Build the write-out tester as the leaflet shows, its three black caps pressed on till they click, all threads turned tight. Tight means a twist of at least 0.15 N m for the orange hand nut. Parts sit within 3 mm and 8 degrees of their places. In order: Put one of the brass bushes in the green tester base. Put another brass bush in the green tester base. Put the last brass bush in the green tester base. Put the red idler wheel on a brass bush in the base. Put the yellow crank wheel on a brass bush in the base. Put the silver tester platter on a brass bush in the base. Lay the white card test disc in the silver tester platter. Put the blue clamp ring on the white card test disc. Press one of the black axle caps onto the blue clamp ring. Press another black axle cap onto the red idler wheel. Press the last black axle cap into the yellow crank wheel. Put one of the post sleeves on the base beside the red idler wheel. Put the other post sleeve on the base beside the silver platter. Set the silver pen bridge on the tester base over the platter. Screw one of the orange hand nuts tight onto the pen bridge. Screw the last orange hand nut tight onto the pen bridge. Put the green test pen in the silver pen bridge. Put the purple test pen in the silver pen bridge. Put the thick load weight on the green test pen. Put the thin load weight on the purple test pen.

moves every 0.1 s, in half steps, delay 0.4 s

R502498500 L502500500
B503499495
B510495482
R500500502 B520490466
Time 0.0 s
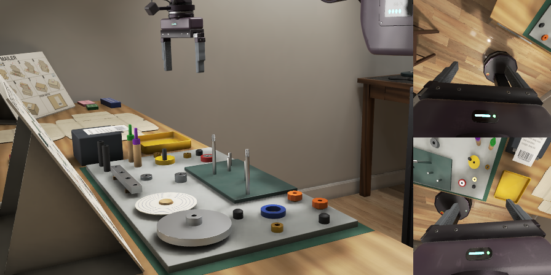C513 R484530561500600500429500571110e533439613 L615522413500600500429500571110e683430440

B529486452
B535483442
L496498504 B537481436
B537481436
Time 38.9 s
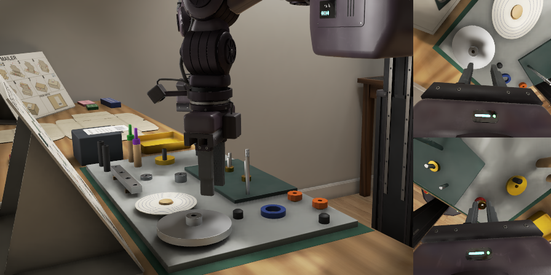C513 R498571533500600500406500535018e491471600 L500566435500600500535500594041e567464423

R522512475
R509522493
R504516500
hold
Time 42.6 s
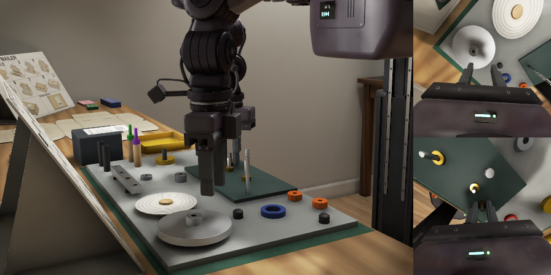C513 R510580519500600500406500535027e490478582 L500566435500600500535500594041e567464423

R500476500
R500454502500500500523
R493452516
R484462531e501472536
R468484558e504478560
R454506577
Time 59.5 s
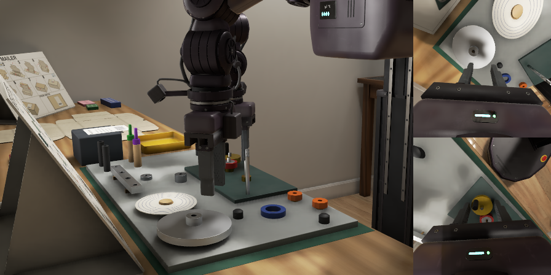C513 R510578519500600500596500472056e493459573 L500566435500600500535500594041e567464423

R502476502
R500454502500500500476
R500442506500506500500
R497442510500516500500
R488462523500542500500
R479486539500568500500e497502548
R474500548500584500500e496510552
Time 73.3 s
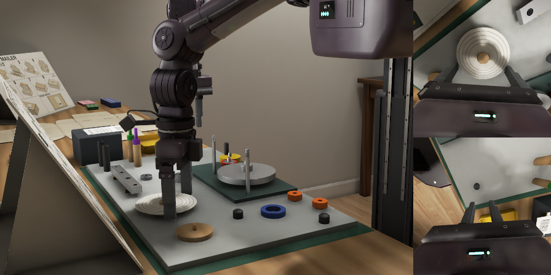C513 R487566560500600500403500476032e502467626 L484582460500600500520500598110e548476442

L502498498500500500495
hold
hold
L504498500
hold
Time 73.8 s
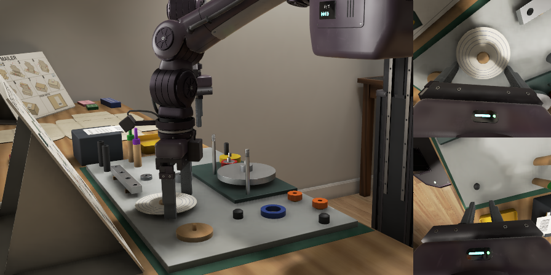C513 R487566560500600500403500476032e502467626 L484582460500600500520500598108e548476442

L504496498
L504494498
L502492498
L504488500
L506474502
L514460507
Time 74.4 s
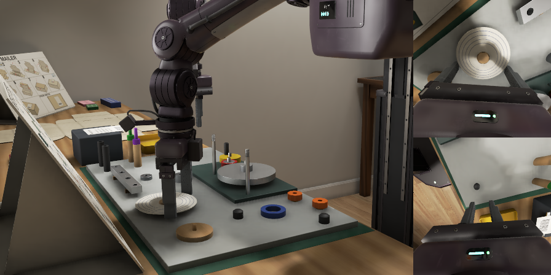C513 R487566560500600500403500476032e502467626 L485582460500600500520500598108e548476442

L532450522
L553446538e522462477
L565446547e526460476
L571448549e526468478
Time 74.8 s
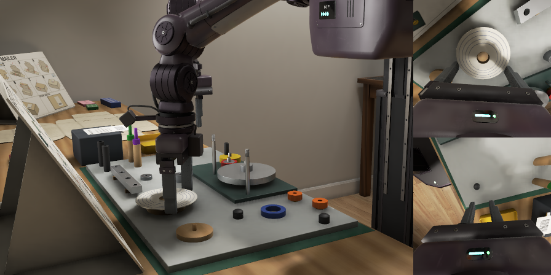C513 R487566560500600500403500476032e502467626 L485578460500600500520500598108e549472440

L571450551e523474482
L571454551500498498500e519476487
L574464553e515480491
L576478556
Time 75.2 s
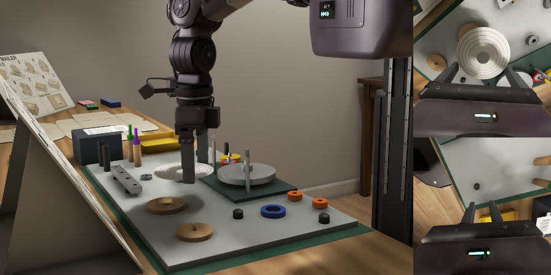C513 R487566560500600500403500476032e502467626 L497566469499600500520500598108e556463433

L571492551
L559506542
L538536527
L521562514
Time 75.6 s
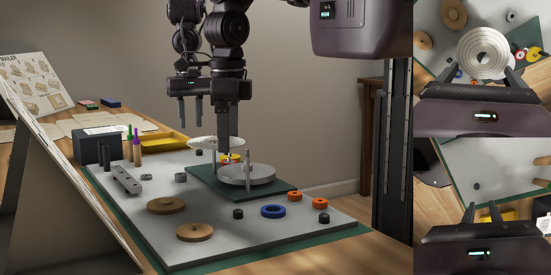C513 R487566560500600500403500476032e502467626 L513557481500600500519500598108e559459431

L510558505e485530507
L504538500
L504516500
L504504500
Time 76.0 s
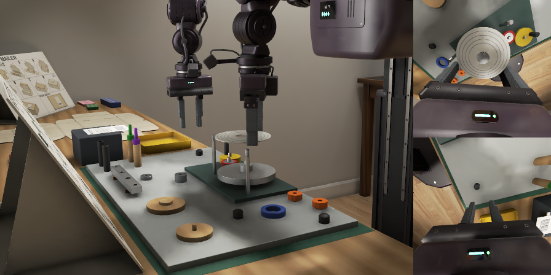C513 R487566560500600500403500476032e502467626 L523562489500600500519500598108e557464431

hold
hold
hold
hold
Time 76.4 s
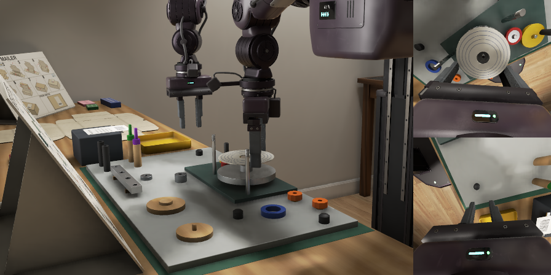C513 R487566560500600500403500476032e502467626 L524570489500600500519500598108e556467432

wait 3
L502504498
L502510498500498502500
L502512500
L502512500
L502512498
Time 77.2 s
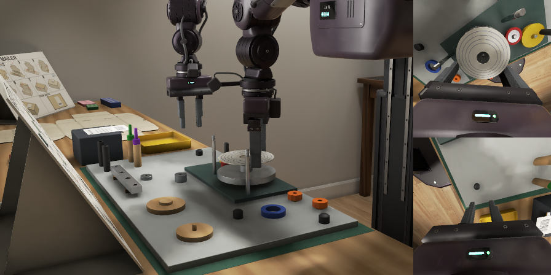C513 R487566560500600500403500476032e502467626 L524570489500600500519500598108e556467432

L504512498
L504512500
L502510500
hold
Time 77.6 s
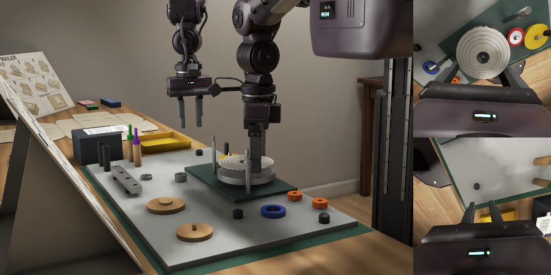C513 R487566560500600500403500476032e502467626 L524573489500600500518500598108e556468432

hold
hold
L502500498500500500510
hold
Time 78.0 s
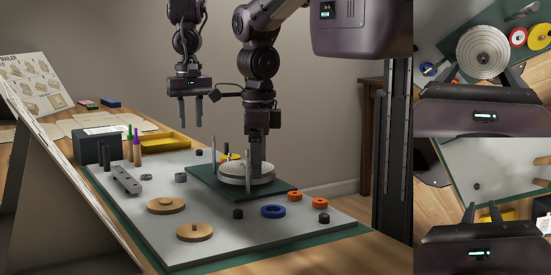C513 R487566560500600500403500476032e502467626 L524575489500600500518500598108e555470433

L504500498
L508498499
L512498499
L512498497
L510498499
hold
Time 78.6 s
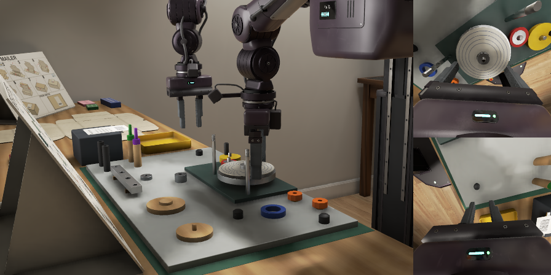C513 R487566560500600500403500476032e502467626 L524575489500600500518500598109e555470432

L502498500
hold
hold
L503486492500502500495
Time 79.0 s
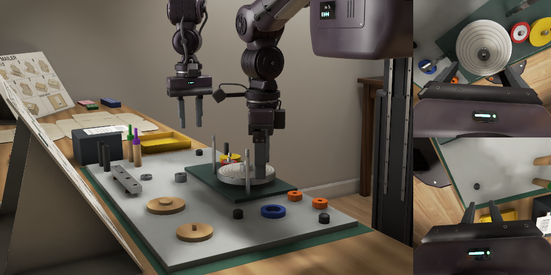C513 R487566560500600500403500476032e502467626 L526575489500600500518500598110e556470432

L503474482
L503480454500506500500e530480474
L505494426500510500495e545486461
L504502412502512500500e555490456
L505506406500512500495e555492460
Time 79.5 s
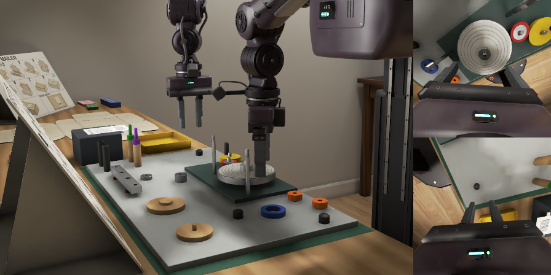C513 R487566560500600500403500476032e502467626 L526572487500600500519500598106e558468430

L503504404500512500500e553496466
L503506408500510500495e548500471
L504512422500510500500e538504479
L502520438498508502495e527516484
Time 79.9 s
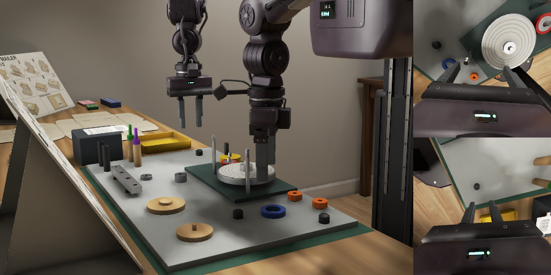C513 R487566560500600500403500476032e502467626 L526572469500600500527500596096e569466421

L503524464498504502500e515526489
L503526488500500500495e498526498
L502516498e496514500
L502504502500500500495
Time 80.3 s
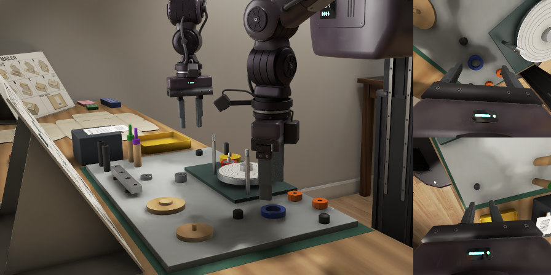C513 R487566560500600500403500476032e502467626 L526575451500600500535500594086e579467415

hold
L502498500498500500495
hold
L502498500500500500495
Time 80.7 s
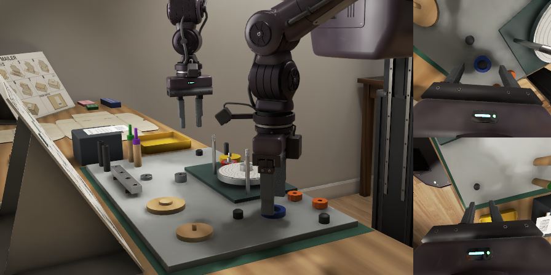C513 R487566560500600500403500476032e502467626 L526579450500600501535499594076e579470415

hold
L500498500500500502495
hold
L502500500500500500497
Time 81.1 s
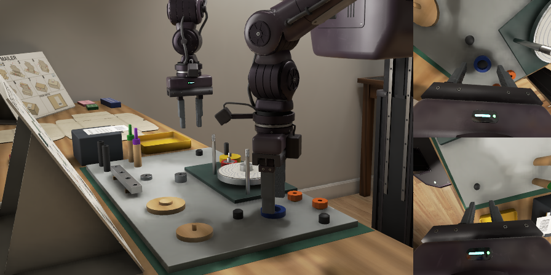C513 R487566560500600500403500476032e502467626 L527579450500600500535500594066e579470415

hold
L502508502
L502516504e496520500
L502518502e496524500
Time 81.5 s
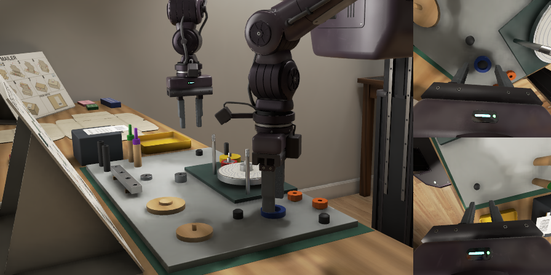C513 R487566560500600500403500476032e502467626 L526579449499600500535500594058e579470415

L502514498e498522500
L502506500
hold
hold
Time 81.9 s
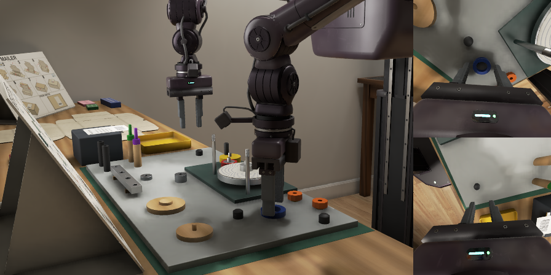C513 R487566560500600500403500476032e502467626 L526582450500600500535500594058e579473415

L502500500500500500473
hold
hold
hold
hold
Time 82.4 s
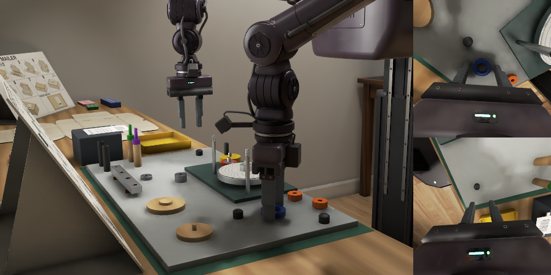C513 R487566560500600500403500476032e502467626 L526583450500600500535500594058e579475414

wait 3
L500476506
L499452514
L496432530
L493420546
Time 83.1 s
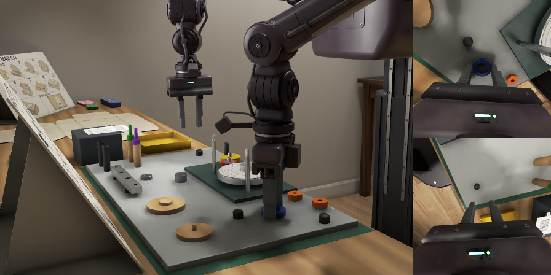C513 R487566560500600500403500476032e502467626 L526583450500600500535500594042e579475414

L490414555e477458516
R502498500500502500500 L488420559e470454522
R502498500 L485444567e458456531
L486472577e445468540
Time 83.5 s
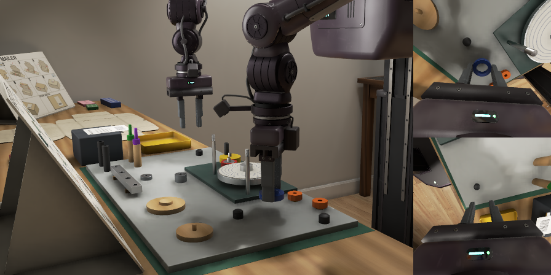C513 R487566560500600500403500476032e502467626 L525572455499600500535500594042e579469415

L484498585e434490547
L482520589e430512551
L484542581502500500500e434530551
L489554563e447538544
